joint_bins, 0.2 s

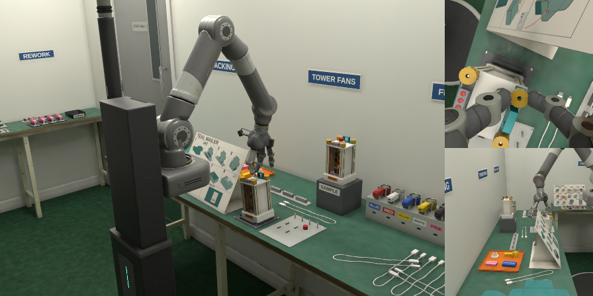R joints 0 28 3 120 4 41 -38, 500 63 210, -6 16 -99, 95 31 0, 16, tips 0 -20 176, 30 100 175, 0 19 178, -30 99 175. Torso joints 865. Base. Camera -709 -1259 881, 59 75 -31, 78 -63 -4

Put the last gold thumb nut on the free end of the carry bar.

136 131 132 125 132 134 118 2 128 128 128 128 128 128 128 128 128 128 128 128 128 128 128 128
